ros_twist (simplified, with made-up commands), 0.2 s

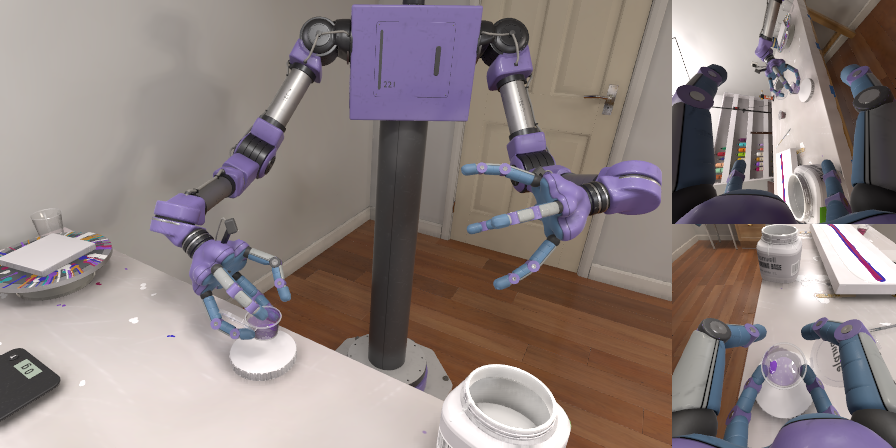R 707 -328 114, 46 74 -50, 42 -67 -61, 75, tips 0 -47 179, 47 0 179, 0 48 179, -48 0 179. L 642 86 276, 5 -96 -28, -87 9 -48, 195, tips 0 110 179, 110 0 179, 0 -111 179, -110 0 179. Camera 1407 -180 637, -90 -2 -43, -2 100 1

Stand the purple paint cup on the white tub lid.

right_twist: {linear: {x: -0.002, y: -0.005, z: -0.011}, angular: {x: 0.00, y: 0.00, z: 0.00}}
right_gripper: {position: 0.060}
right_thumb: {thumb_x: 0.000, thumb_y: 0.000, thumb_z: 0.000}
right_index: {index_x: 0.000, index_y: 0.000, index_z: 0.000}
right_middle: {middle_x: 0.000, middle_y: 0.000, middle_z: 0.000}
right_ring: {ring_x: 0.000, ring_y: 0.000, ring_z: 0.000}
left_twist: {linear: {x: 0.000, y: 0.000, z: 0.000}, angular: {x: 0.00, y: 0.00, z: 0.00}}
left_gripper: {position: 0.195}
left_thumb: {thumb_x: 0.000, thumb_y: 0.000, thumb_z: 0.000}
left_index: {index_x: 0.000, index_y: 0.000, index_z: 0.000}
left_middle: {middle_x: 0.000, middle_y: 0.000, middle_z: 0.000}
left_ring: {ring_x: 0.000, ring_y: 0.000, ring_z: 0.000}
